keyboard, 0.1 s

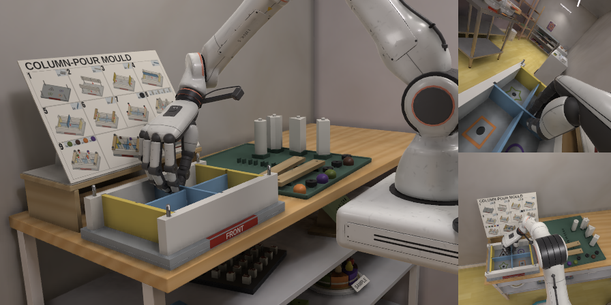R -132 338 1117, -4 99 -10, -52 -10 -85, 0, tips 21 55 176, 29 77 178, 5 75 178, -18 73 173, -39 74 155. Base. Camera 426, -1 23 97, 100 4 0

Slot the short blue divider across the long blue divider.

> x1
